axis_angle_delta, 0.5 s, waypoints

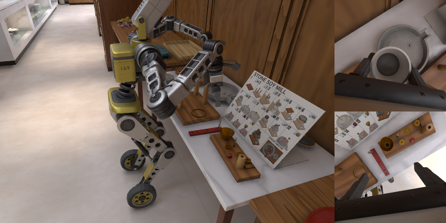R 263 -441 251, 16 -6 -98, -34 -94 0, 110. L 548 42 170, 34 -37 -87, -74 -67 0, 71. Base. Camera -180 -1158 697, 25 80 -54, 95 -30 1

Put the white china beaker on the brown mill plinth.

right position: 0.0 0.0 0.0
left position: -12.2 -15.6 4.3; rotation: 0.00 0.00 -1.00 33.3; gripper: 6.1
base: 0.0 0.0 0.0
